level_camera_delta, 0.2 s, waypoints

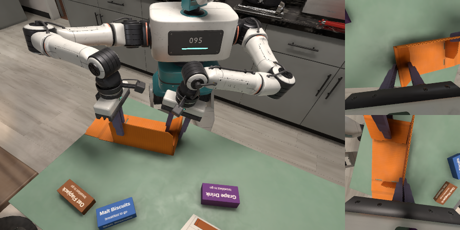R -162 529 441, 0 100 0, -24 0 -97, 2. L 19 565 469, -18 98 5, -95 -19 24, 39. Base. Camera 608, 2 71 70, 100 -2 0

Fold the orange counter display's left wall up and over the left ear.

R500500500500501500498 L499514500495500482499 B500500500
